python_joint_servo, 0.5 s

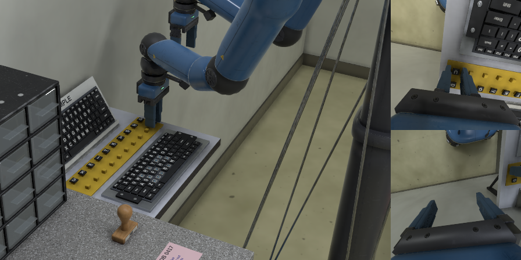R joints 6 14 97 0 -111 -6, 511 -260 146, 0 0 -100, 0 100 0, 94. L joints -31 21 65 0 -85 32, 489 -32 24, 0 0 -100, -1 100 0, 25. Torso joints 831. Base. Camera -233 1360 952, 33 -79 -52, -91 -42 5
right.servo_j([0.102, 0.243, 1.690, 0.000, -1.933, -0.102])
right.gripper.move(0.094)
left.servo_j([-0.544, 0.364, 1.130, 0.001, -1.489, 0.553])
left.gripper.move(0.025)
torso.move(0.831)
base.move(0.000, 0.000, 0.000)

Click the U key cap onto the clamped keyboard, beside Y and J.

left.servo_j([-0.544, 0.364, 1.132, 0.001, -1.491, 0.553])
left.gripper.move(0.015)
